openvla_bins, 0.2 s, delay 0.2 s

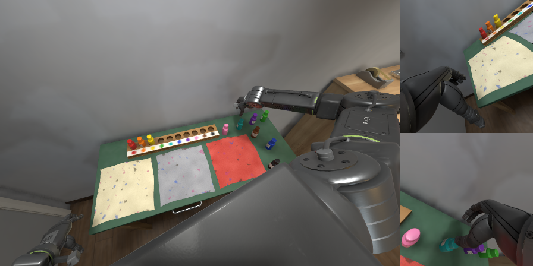R 211 -117 771, 0 58 81, -5 -81 58, 40, tips 12 13 105, 20 65 106, 5 66 105, -8 34 55, -18 33 50. L -383 319 464, 0 57 82, 47 72 -51, 81, tips 13 10 103, 18 -89 104, 3 -90 105, -11 -90 102, -24 -88 86. Base. Head -28 55. Camera 1501, 0 -57 -82

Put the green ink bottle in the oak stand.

164 120 134 128 134 136 126 128 128 128 128 128 128 128 128 128 128 128 128 128 128 128 128 128 128 128 128 128 255 128 128 128 128 128 128 128 128 128 128 128 128 128 128 128 128 128 128 128 128
